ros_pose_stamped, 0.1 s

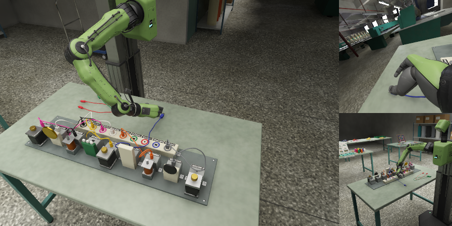R 321 -353 103, -11 80 -60, 99 13 -1, 17, tips 15 24 124, 15 69 126, 7 44 74, -10 40 66. Base. Camera 734 -1083 796, -32 68 -66, 91 41 -1
pose: {position: {x: 0.3209, y: -0.3533, z: 0.1026}, orientation: {x: -0.592, y: -0.669, z: -0.295, w: 0.340}}
gripper: {position: 0.0171}
thumb: {thumb_x: 0.0153, thumb_y: 0.0243, thumb_z: 0.1243}
index: {index_x: 0.0153, index_y: 0.0694, index_z: 0.1255}
middle: {middle_x: 0.0067, middle_y: 0.0435, middle_z: 0.0745}
ring: {ring_x: -0.0099, ring_y: 0.0400, ring_z: 0.0658}
base: {forward: 0.0000, left: 0.0000, turn_left: 0.000}

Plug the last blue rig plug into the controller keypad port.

pose: {position: {x: 0.3218, y: -0.3535, z: 0.0781}, orientation: {x: -0.586, y: -0.670, z: -0.297, w: 0.345}}
gripper: {position: 0.0169}
thumb: {thumb_x: 0.0152, thumb_y: 0.0245, thumb_z: 0.1243}
index: {index_x: 0.0153, index_y: 0.0694, index_z: 0.1254}
middle: {middle_x: 0.0067, middle_y: 0.0436, middle_z: 0.0746}
ring: {ring_x: -0.0099, ring_y: 0.0399, ring_z: 0.0658}
base: {forward: 0.0001, left: 0.0000, turn_left: 0.000}
